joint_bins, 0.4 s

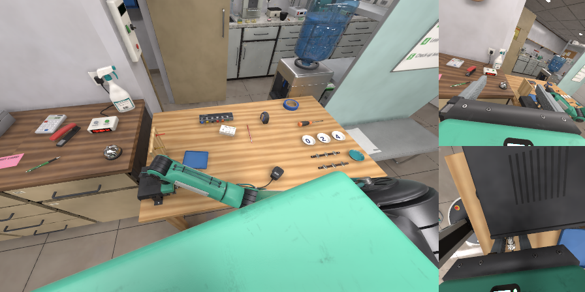R joints 23 -5 -51 92 16 -109 155, 444 91 846, 0 1 -100, 99 -17 0, 25. L joints -17 38 70 107 -62 83 -37, 363 614 1222, 84 -54 -7, -52 -83 21, 110. Torso joints 748. Base. Head -20 53. Camera 122 -22 1531, 57 -21 -80, -34 -94 0

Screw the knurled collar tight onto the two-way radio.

119 134 133 150 129 139 126 65 128 128 128 128 128 128 128 255 128 128 128 128 128 128
